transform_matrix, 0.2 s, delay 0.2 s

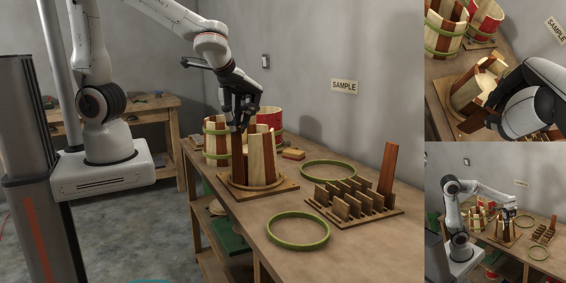R 452 -117 241, -5 -5 -100, 82 56 -7, 4, tips 21 52 177, 33 78 178, 9 78 178, -14 60 80, -31 59 72. Base. Camera 126 -1004 494, 25 92 -30, 96 -29 -8
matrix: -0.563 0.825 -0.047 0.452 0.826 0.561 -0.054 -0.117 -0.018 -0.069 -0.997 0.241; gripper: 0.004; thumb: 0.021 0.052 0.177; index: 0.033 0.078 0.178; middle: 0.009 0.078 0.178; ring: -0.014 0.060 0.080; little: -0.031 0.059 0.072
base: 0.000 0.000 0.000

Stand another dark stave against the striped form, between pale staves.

matrix: -0.585 0.809 -0.060 0.471 0.811 0.583 -0.043 -0.091 0.000 -0.074 -0.997 0.234; gripper: 0.000; thumb: 0.022 0.066 0.172; index: 0.033 0.071 0.175; middle: 0.008 0.071 0.175; ring: -0.015 0.060 0.079
